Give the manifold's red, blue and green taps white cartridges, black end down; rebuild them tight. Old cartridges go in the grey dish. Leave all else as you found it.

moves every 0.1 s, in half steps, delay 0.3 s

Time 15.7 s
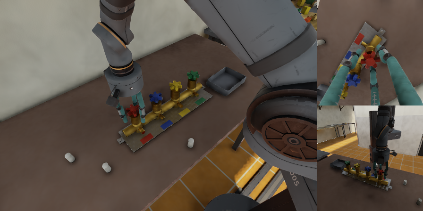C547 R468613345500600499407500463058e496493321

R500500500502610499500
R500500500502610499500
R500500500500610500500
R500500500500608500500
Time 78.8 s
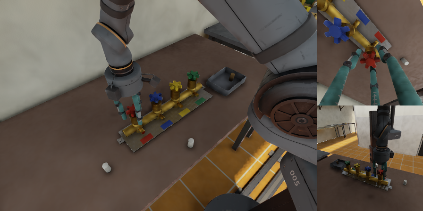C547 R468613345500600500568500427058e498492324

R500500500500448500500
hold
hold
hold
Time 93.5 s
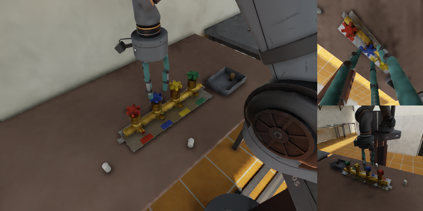C547 R487596361500600499437500578058e512484323

R501570497
R500566500
R500546500503502501500
R500524500
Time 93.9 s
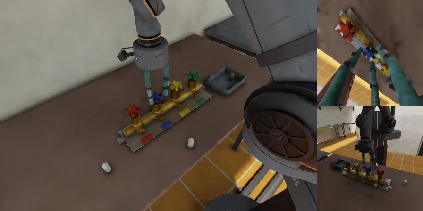C547 R487604360500600499437501578058e511487326

R501510497
R500502500
hold
hold
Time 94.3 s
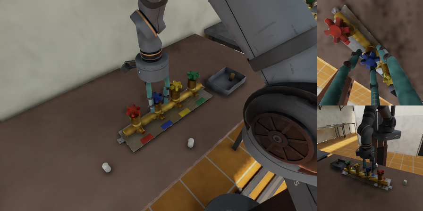C547 R487613360500600500438500578058e508493329

R500500500500500500460
R500500500500500500460
R500500500500500500460
R500500500500500500460
R500500500500500500460
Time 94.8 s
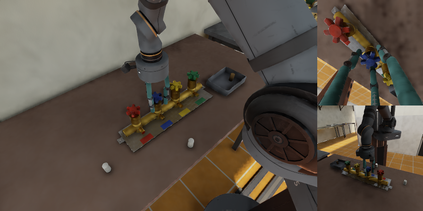C547 R487613360500600500438500578055e508493329

R500500500500498500490
R500500500500498500490
R500500500500500500490
R500500500500484500500
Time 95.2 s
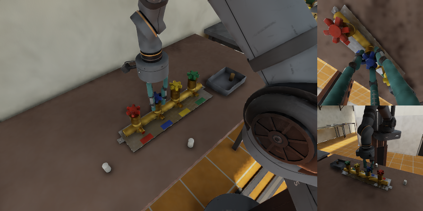C547 R487613360500600500438500578039e508493329

R500498500500458500500
R500498500500430500500
R500498500500406500500
R500498500499392498500
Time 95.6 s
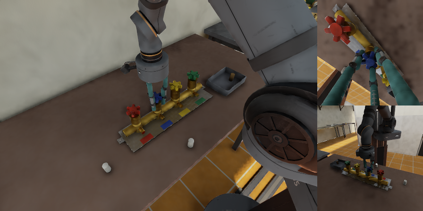C547 R487613360500600500432500573039e508493330

R500498500499388498500
R500498500499388498500
R500498500499390498500
R500498500499388498500
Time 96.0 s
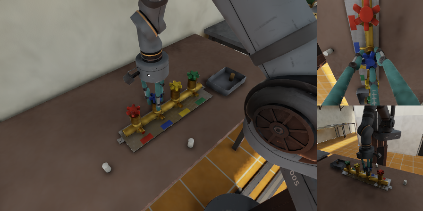C547 R487613360500600500401500511039e508492331

R500498500500388500500
R500498500500390500500
R500498500501390497500
R500498500502388499500
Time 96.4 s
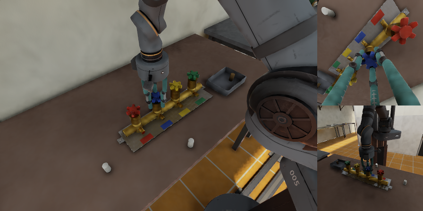C547 R487613360500600500425500433039e509491333

R500498500500390500500
R500498500500388500500
R500498500502388499500
R500498500502390499500
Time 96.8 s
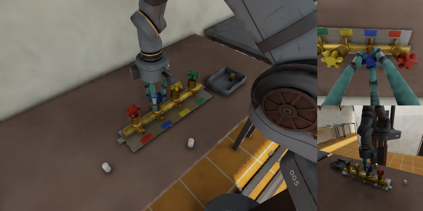C547 R487613360500600500498500400039e510491335

R500498500500390500500
R500498500502388499500
R498498501502388499500
R498498501502400499500
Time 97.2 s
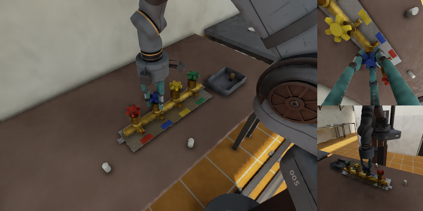C547 R487613360500600500573500431039e511491336

R499498503502416499500
R501500502502444499500
R501500502502476499500
hold
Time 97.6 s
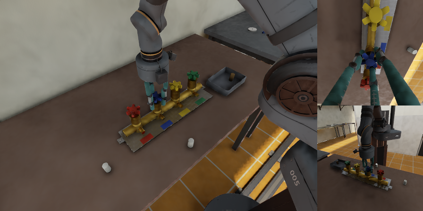C547 R488613360500600500600500502039e512491337

hold
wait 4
R499500503502500499519
hold
hold
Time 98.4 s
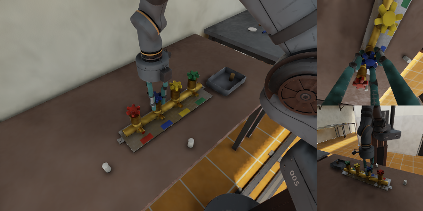C547 R488613360500600500598500519039e512491337

hold
hold
hold
R502500499500520500500
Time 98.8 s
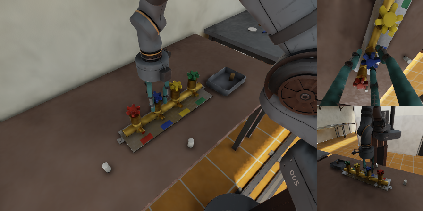C547 R487613361500600500598500519057e512491337

R500500500500554500500
R500500500500584500500
R500500500500602500500
R500500500500608500500
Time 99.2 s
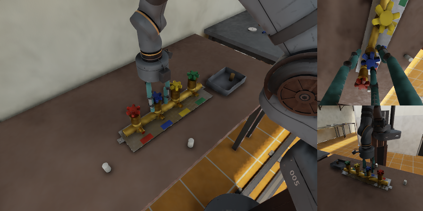C547 R488613361500600501600500508058e512491337

R500500500500610500500
R500500500501610502500
R500500500501610502500
R502500499500610500500
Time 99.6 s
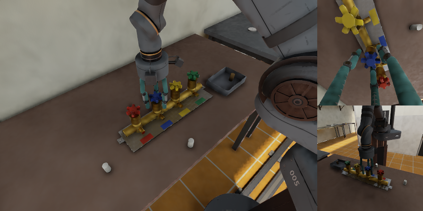C547 R488613361500600500578500437058e511491336

R500500500500610500500
R500500500500612500500
R500500500500612500500
R500500500500610500500
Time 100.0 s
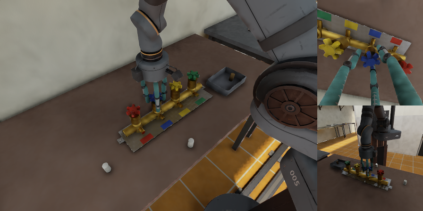C547 R488613361500600500507500400058e510491335

R500500500500610500500
R500500500500610500500
R500500500502610499500
R499500498502610499500
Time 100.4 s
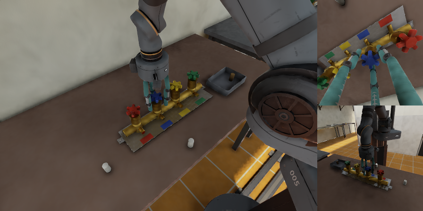C547 R488613361500600500430500428058e509491334

R499500498500610500500
R500500500501612502500
R501500502503610501500
R500500500500610500500
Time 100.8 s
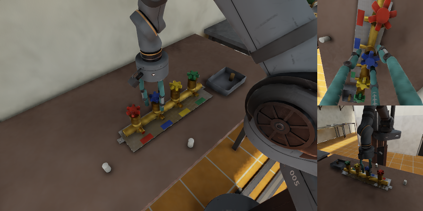C547 R488613361500600500400500503058e508492332

R499500498500610500500
R500500500500610500500
R500500500500610500500
R500498500500606500500
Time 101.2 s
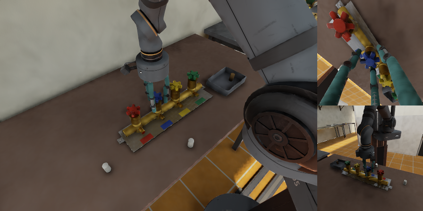C547 R488613361500600500435500576058e508493330

R500500500502596499500
R500500500502570499500
R500500500500532500500
R501500502500508500500
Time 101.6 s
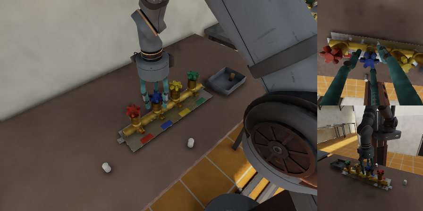C547 R488613361499600500510500600058e508494328

hold
R500500500
R499500498500498500460
R500500500500498500460
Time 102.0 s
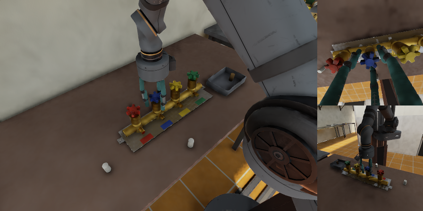C547 R488613361500600500533500595058e508495327

R500500500500500500460
R500500500500500500460
R500500500500500500460
R500500500500500500460
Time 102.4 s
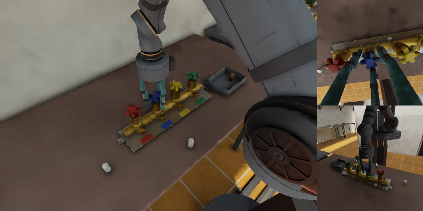C547 R488613361500600500532500595050e508495327

hold
hold
hold
hold
